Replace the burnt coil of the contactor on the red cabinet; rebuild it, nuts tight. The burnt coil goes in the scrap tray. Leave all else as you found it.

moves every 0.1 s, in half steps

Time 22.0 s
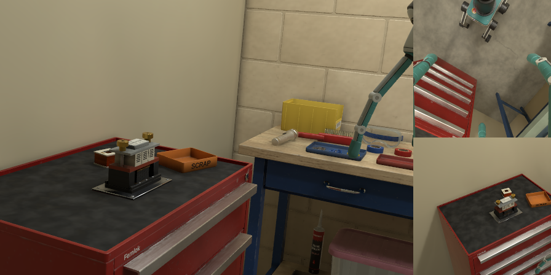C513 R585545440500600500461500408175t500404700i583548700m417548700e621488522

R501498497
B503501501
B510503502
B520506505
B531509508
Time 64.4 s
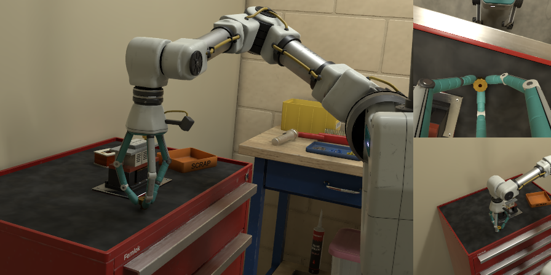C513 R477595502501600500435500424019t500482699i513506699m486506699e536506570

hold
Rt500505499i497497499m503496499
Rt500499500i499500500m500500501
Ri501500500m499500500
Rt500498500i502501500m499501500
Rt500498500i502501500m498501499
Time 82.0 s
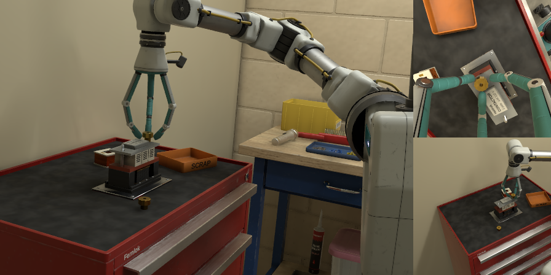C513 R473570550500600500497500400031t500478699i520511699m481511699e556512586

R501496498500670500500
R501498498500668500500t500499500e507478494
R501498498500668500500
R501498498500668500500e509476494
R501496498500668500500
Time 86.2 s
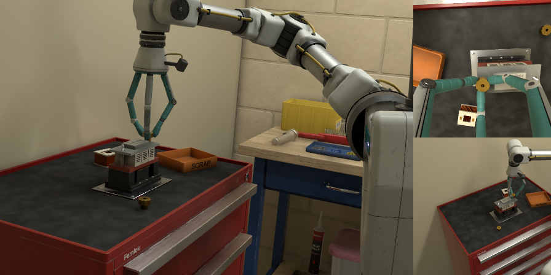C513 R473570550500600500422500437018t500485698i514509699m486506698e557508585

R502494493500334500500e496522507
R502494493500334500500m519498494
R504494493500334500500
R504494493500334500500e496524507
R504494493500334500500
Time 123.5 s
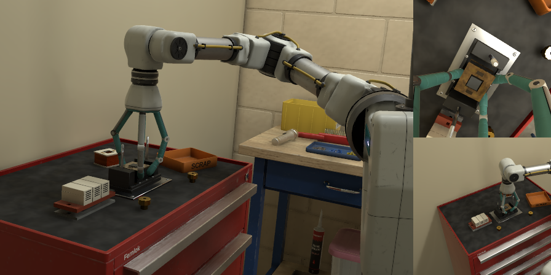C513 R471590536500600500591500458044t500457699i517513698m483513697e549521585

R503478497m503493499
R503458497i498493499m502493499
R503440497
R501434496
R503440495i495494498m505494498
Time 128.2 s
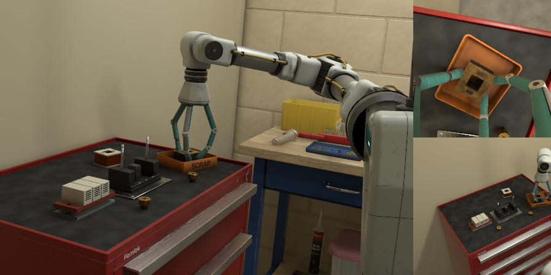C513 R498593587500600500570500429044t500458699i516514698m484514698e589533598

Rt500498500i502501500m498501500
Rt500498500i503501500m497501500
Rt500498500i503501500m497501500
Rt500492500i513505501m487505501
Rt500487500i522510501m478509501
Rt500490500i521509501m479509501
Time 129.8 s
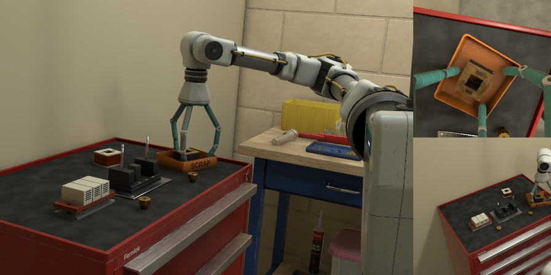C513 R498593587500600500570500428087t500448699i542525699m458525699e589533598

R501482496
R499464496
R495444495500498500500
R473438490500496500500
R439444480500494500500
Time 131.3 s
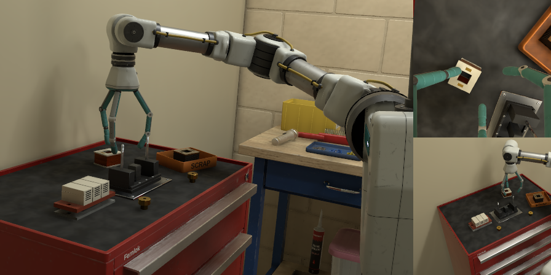C513 R452585575501600500577499437085t500451699i542525699m458525699e543521582

hold
R497498497
hold
hold
hold
R500502498500498500500t500495500i505503500m495503500
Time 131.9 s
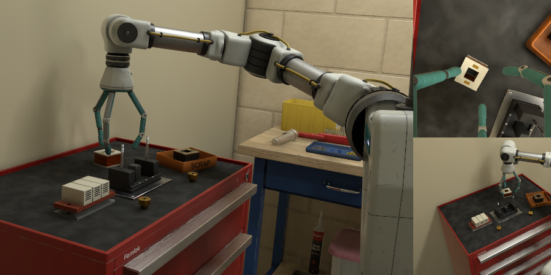C513 R450586574500600500578500437085t500451699i542525699m458525699e542521581

R500510500500496500500t500490500i509505500m491505500
R498524500
R500534498500496500500
R501538498
R501534498
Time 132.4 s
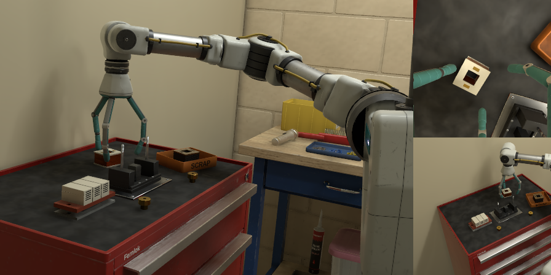C513 R449590574501600500579499439105t500441699i551529699m449530699e541523581

R501522498
R503512497
hold
hold
hold
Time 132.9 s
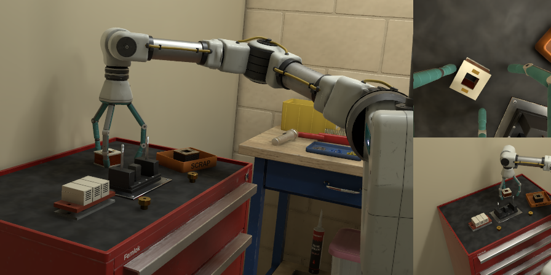C513 R450594574500600500579500439105t500441699i551529699m449530699e542525582

hold
Rt500506500i495497500m505497500
Rt500512500i490494500m510494500
Rt500513500i489494500m511494500
Rt500512500i489494500m510494500
Rt500498500i490494500m510494500
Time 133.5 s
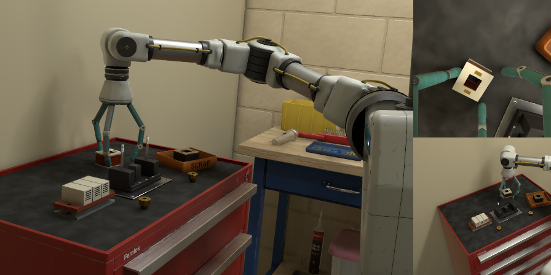C513 R450594575500600500579500439077t500454699i538522699m462523699e542525582

Ri490494500m510494500
Ri490494500m510494500
Ri490494500m510494500
Ri490494500m510494500
Ri490494500m510494500
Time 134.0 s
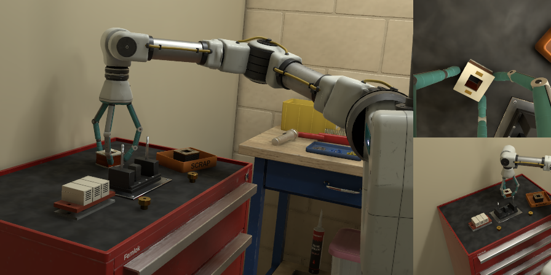C513 R450594574500600500579500439059t500448699i524514699m476514699e542525582

Rt500503500i499499500m501499500
Rt500509500i495497498m505497498
Rt500514499i490494496m510494496
Rt500513499i488493496m512493496
Rt500512498i490493497m510493497
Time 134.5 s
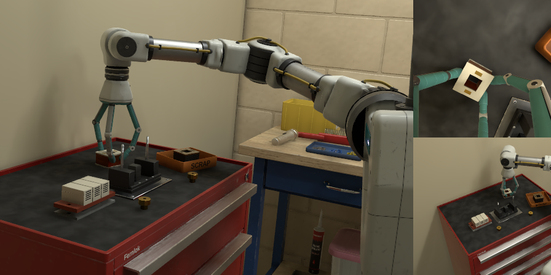C513 R450594574500600500579500439040t500455699i514511697m487511697e542525582

Rt500513499i494492499m505493499
R501494498i496492499m503492499
R501488498t500512499i497491499
R501482498i498491498m503491498
R501472496
R501464496i498491498m502491498
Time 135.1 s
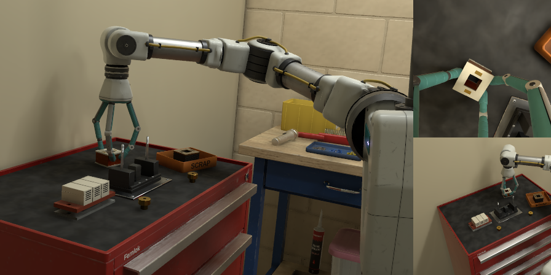C513 R449593575501600500579499439039t500455699i513510698m487510698e542524582

R501462496
R501468498
R501478498i499491498m501491498
Ri493494497m507494497
hold
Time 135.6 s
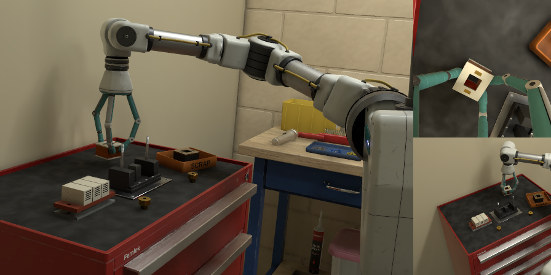C513 R449588574501600500579499439039t500455699i513510698m487510698e541523581

hold
Ri495492497m504493498
hold
R504484493
R509466486502496501500i497492498m503492498e506486499
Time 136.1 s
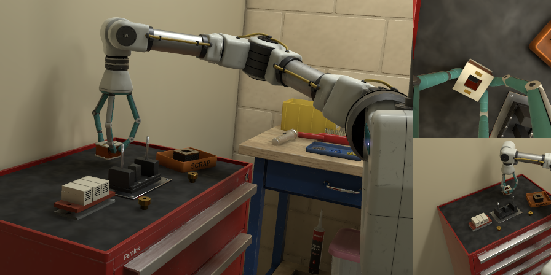C513 R449587574501600500579499439037t500455699i511510697m489510697e541523581

R519440469500492502500e510474500
R532418445500490502500e521464501
R547406423500486500500e523458501
R555404406500486500500
R563408394500484500500i498491498m503492498
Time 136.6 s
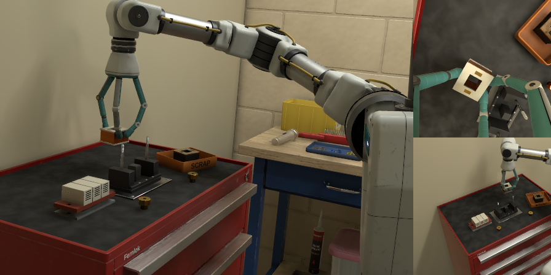C513 R455574565500600500583500445037t500455699i511510697m489510697e545516581

R565418387500484500500
R569434385500484500500
R570456382500484500500e516476500
R563488394500486500500e515486503
R551528415500486498500
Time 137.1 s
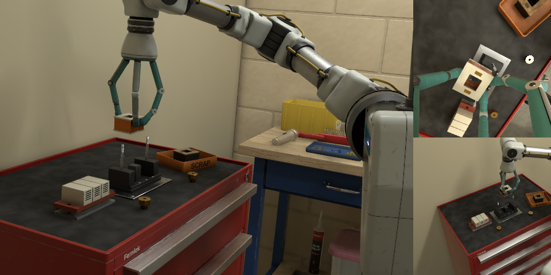C513 R466563545499600500588501453037t500455699i511510697m489510697e549510582

R535558442500490498500
R519580469500492498500
R509578486i498491498m502491498
R504568493
R503546495
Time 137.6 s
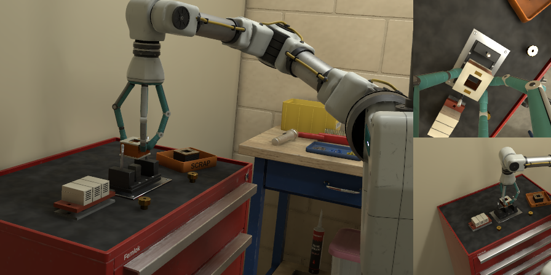C513 R472575536500600501591500458037t500455699i511510697m488510697e549515584

R503526497e503510505
R501508498
Ri499491499m501492499
hold
hold
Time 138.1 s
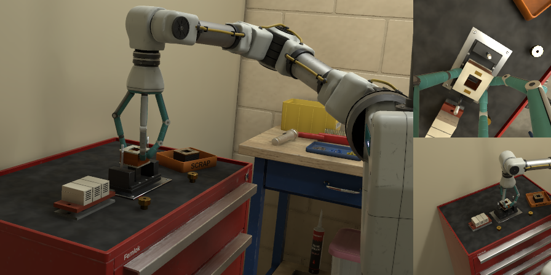C513 R472580536500600500591500458038t500455699i512510698m488510698e549516584

hold
R501500496
R501504496
R501508496
R501510498
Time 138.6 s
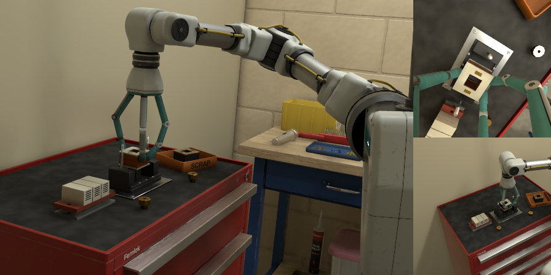C513 R471581536500600500591500458038t500455699i512510698m488510698e549516584

hold
R503504497
hold
Ri500490498m500491498
hold
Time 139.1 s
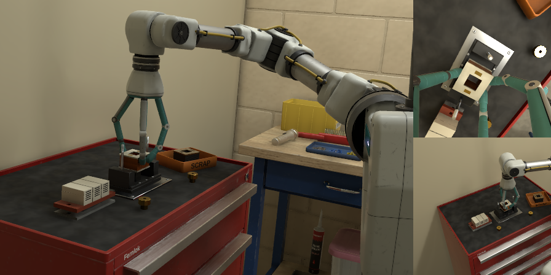C513 R472582536500600500591500458038t500454700i512509698m488509697e549517584

hold
R501508498
R501520498
R501532498
R501534498
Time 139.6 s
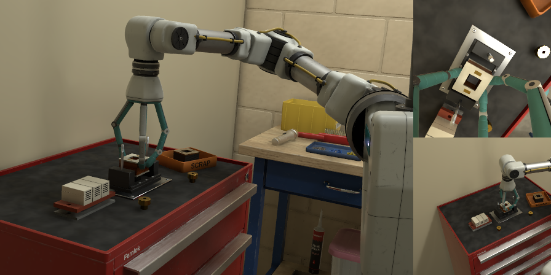C513 R471585536500600500591500458038t500454700i512509698m488509697e549519585

R501530498
R503524497
R501514498
hold
hold
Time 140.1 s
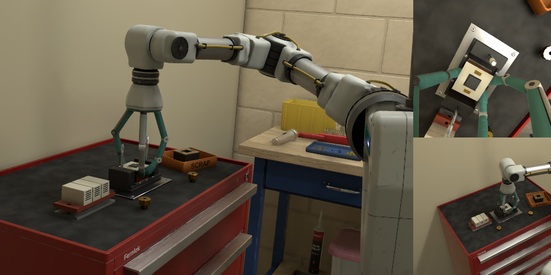C513 R471590536500600500591500458037t500454700i512509698m488509697e549521585

hold
R501500498t500507499i500496499m500496500
Rt500499500i500500501m500500501
Ri501500500m499500500
Rt500499500i502501500m498501500
Rt500498500i503501500m497501500
Rt500497500i503501500m497501500
Rt500492500i514506501m486506501
Rt500488500i523511501m476512501
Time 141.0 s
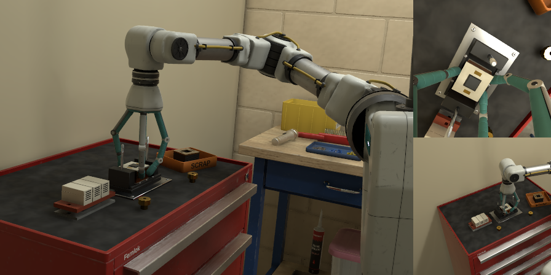C513 R471590536500600500591500458045t500450700i515511698m485511698e549521585

Rt500484500i529515501m471515502
Ri522512501m478512501
Rt500495500
Rt500501500m495502500
Rt500504500
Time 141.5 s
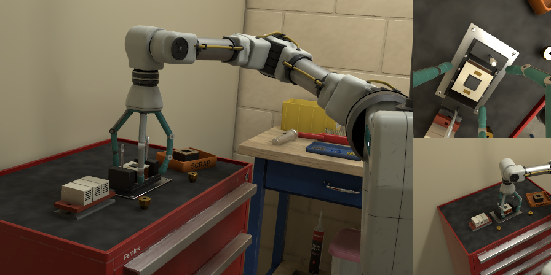C513 R471590536500600500591500458104t500434700i547528700m453528699e549521585

Rt500504500
Rt500504500
Rt500504500
Rt500505500
Rt500505500
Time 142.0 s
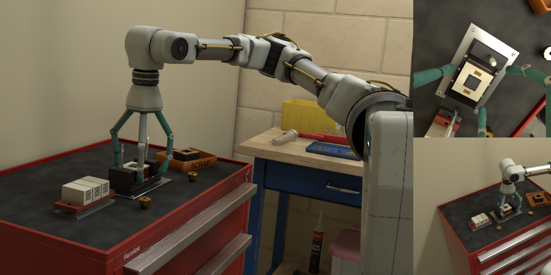C513 R471590536500600500591500458100t500440700i547528700m452528700e549521585

Rt500504500
hold
R501492498
R501482498
R501466496
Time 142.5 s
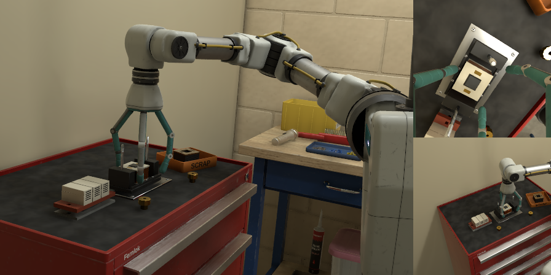C513 R472589536500600500591500458098t500444700i547528700m452528700e549521585

R501446496e505474495
R493436479
R481436455
R467450424
R453468398500502500500
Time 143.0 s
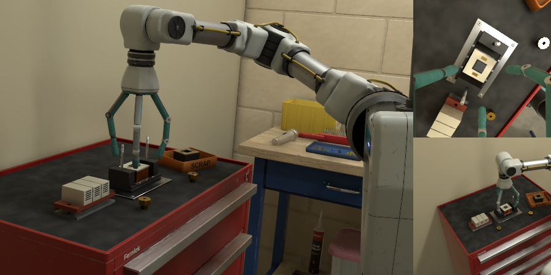C513 R469580532500600500591500458098t500444700i547528700m452528700e545515581

R445484382e416478432
R441498374e414480424
R440506373
R441512374
R448512387
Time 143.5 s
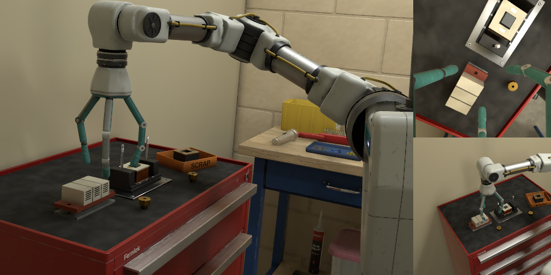C513 R457579507500600501590500457098t500444700i547528700m452528700e529511567

R457510408
R472508435e465500457
hold
hold
R501498494
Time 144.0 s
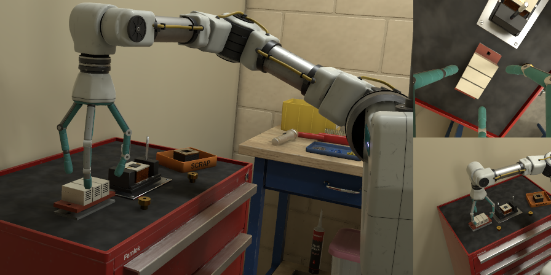C513 R452581497500600500590500457098t500444700i547528700m452528700e521511557

hold
hold
R501514498t500503500i498498500m502499500
R503534497t500505500i496497500m504498500
R503554497t500501500i499499500m501499500
R501562498t500505500i493496500m507496500
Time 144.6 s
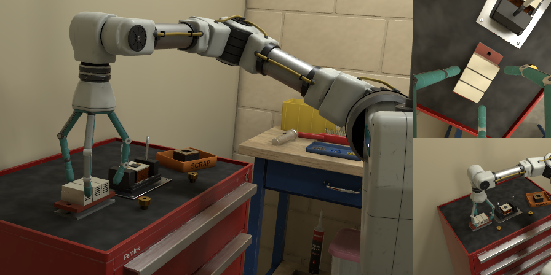C513 R452586497500600500590500457092t500447700i545526700m455526700e520513558

R501558498t500502500i499500500m501499500
R501546498t500505500i495497500m505497500
R501528498t500499500i502501500m498501500
Rt500499500
R501504498
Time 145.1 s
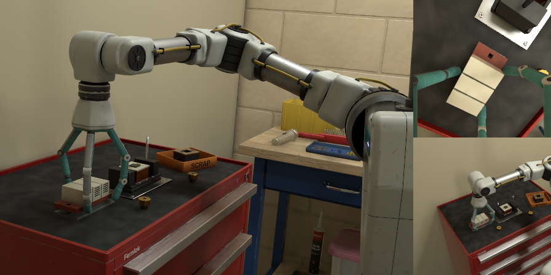C513 R452594497500600500590500457087t500450700i543525700m457525700e519517559

hold
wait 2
Rt500503500i498499500m502499500
Rt500508500i493496500m507496500
Rt500512500i490494500m510494500
Rt500500499i490494500m510494500
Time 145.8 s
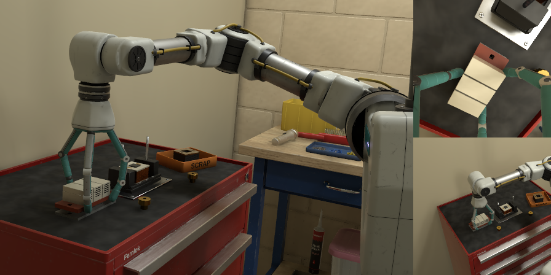C513 R452594497500600500590500457074t500456700i537522700m463522700e519518559

Rt500497500i500500499m510494500
Ri502500500m510493500
Rt500506500i497497499m501499499
Rt500512499i487492498m507495498
Rt500518498i479488496m513491496
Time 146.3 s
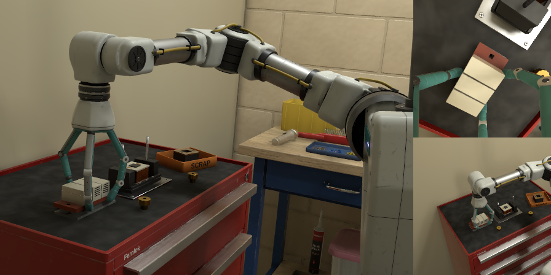C513 R452594497500600500590500457065t500455700i531520699m471519699e519518559

Rt500518497i482488496m517488495
Rt500521497i487487497m516487496
R501492498t500520497i493487498m510486497
R501486498i494487498m508485497
R501476498i495486498m506484497e504488499
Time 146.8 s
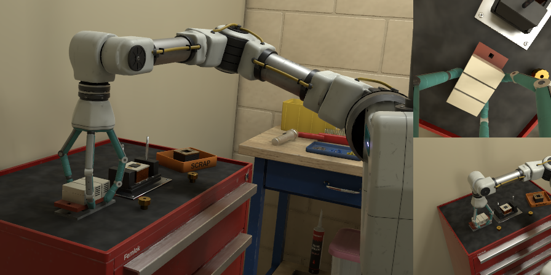C513 R452594497500600500590500457057t500455699i525519699m477518698e519518559

R501468498e503484497
R501464498e505480497
R503464497i495486498m505484497
R501472498
Ri497486498m504483497
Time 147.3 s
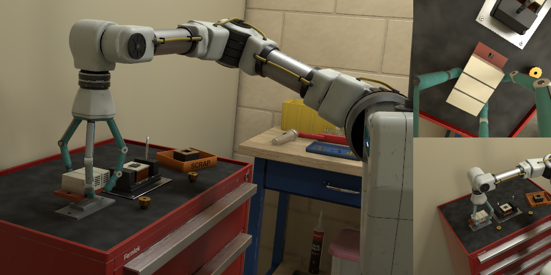C513 R452588497500600500590500457057t500454699i525518699m477517698e520514558

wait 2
Ri498486498m503484497
R503496497
R503494497i499485497
R504480499
R504460501
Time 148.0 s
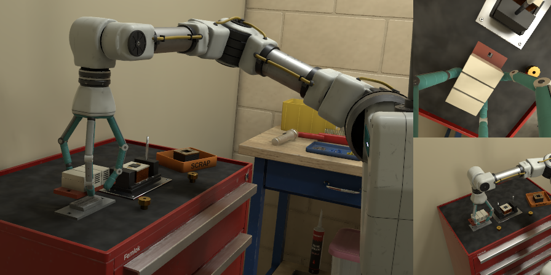C513 R452587497500600500590500457058t500453699i526516698m477516698e520514558

R509434510
R513414521
R522404540e534464521
R530404556e545466532
R538416573e554474544
